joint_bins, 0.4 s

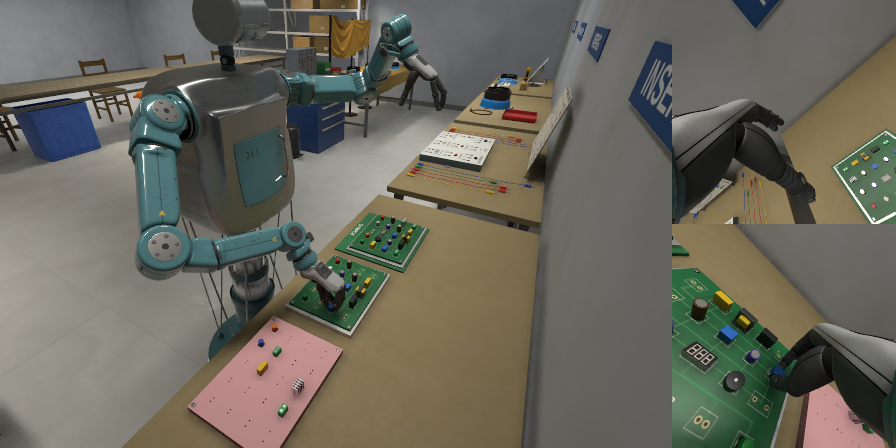R joints 43 40 -78 108 7 -69 79, 444 -155 26, 4 1 -100, 100 -1 4, 3, tips 15 34 124, 16 59 125, 7 45 63. L joints 78 60 -33 109 70 -105 34, 471 349 448, 0 0 -100, -100 0 0, 96, tips 15 12 123, 21 -106 124, 4 -106 125. Torso joints 387. Base. Camera 754 -714 682, -40 75 -53, 88 48 1

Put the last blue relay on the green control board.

127 128 128 127 127 129 128 0 129 126 129 128 131 129 128 128 128 128 128 128 128 128 128 128 255 128 128 128 128 128 128 128 128 128 128 128 128 128
